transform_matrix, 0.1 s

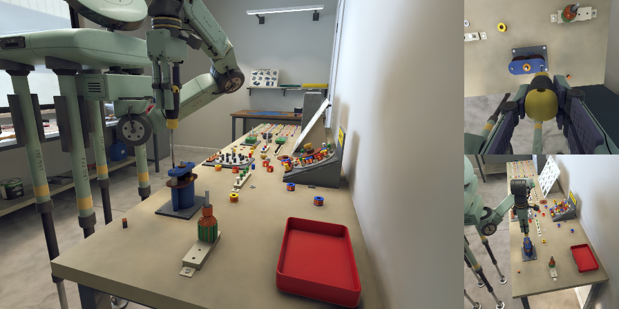R 497 -165 295, 0 0 -100, -2 -100 0, 31. Base. Camera 872 -671 331, -38 89 -26, 92 39 1
matrix: 1.000 -0.022 -0.002 0.497 -0.022 -1.000 -0.002 -0.165 -0.002 0.002 -1.000 0.295; gripper: 0.031
base: 0.000 0.000 0.000

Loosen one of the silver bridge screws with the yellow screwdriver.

matrix: 0.877 -0.481 -0.003 0.497 -0.481 -0.877 -0.001 -0.165 -0.002 0.002 -1.000 0.295; gripper: 0.022
